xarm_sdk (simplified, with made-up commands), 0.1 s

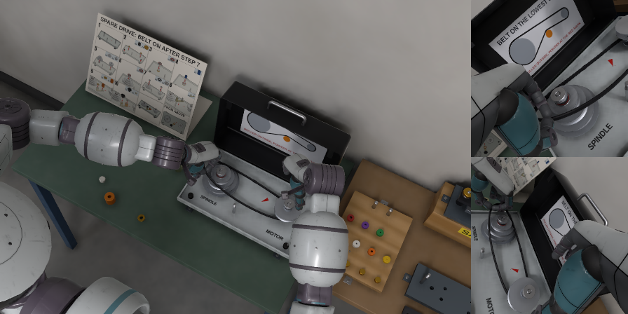R 667 -338 1040, -4 -6 -100, 73 67 -7, 68, tips 22 -2 153, 21 118 155, 9 55 93. L 649 -54 904, 0 0 -100, -95 32 0, 0, tips 24 -48 134, 28 -67 135, 9 -56 79. Base. Camera -102 -486 2537, 45 20 -87, 48 -88 5
right.set_servo_cartesian([666.9, -337.5, 1039.7, -176.0, 0.7, 132.6])
right.set_gripper_position(484)
right.move_thumb(21.6, -1.6, 152.9)
right.move_index(21.2, 118.3, 154.6)
right.move_middle(8.8, 54.7, 92.9)
left.set_servo_cartesian([648.5, -53.8, 904.1, -179.9, -0.2, -108.4])
left.set_gripper_position(0)
left.move_thumb(24.2, -47.9, 133.6)
left.move_index(27.5, -66.9, 135.3)
left.move_middle(8.8, -56.0, 78.5)
base.move(0.0, 0.0, 0.0)

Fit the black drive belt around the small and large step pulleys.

right.set_servo_cartesian([667.1, -312.5, 1034.1, -175.0, 0.2, 142.1])
right.move_thumb(21.6, -2.0, 152.9)
right.move_index(21.3, 118.4, 154.6)
right.move_middle(8.8, 54.3, 92.7)
left.set_servo_cartesian([645.7, -59.1, 897.8, -180.4, 0.0, -98.6])
left.set_gripper_position(4)
left.move_thumb(25.0, -54.5, 130.0)
left.move_index(28.5, -61.1, 132.4)
base.move(0.1, -0.1, 0.0)
